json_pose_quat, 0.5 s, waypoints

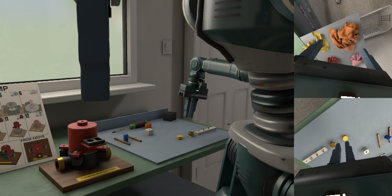R 20 -578 120, 19 -2 -98, 94 29 18, 14. L 345 282 365, 0 0 -100, 0 100 0, 110. Base. Camera 333 563 393, -12 -98 -17, -99 12 0
{"right": {"position": [0.020, -0.578, 0.120], "rotation": [0.082, 0.595, 0.798, 0.048], "gripper": 0.014}, "left": {"position": [0.345, 0.282, 0.365], "rotation": [0.000, 0.000, -1.000, 0.000], "gripper": 0.110}, "base": [0.000, 0.000, 0.000]}

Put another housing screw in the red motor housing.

{"right": {"position": [-0.101, -0.676, 0.066], "rotation": [0.008, 0.490, 0.872, -0.002]}}
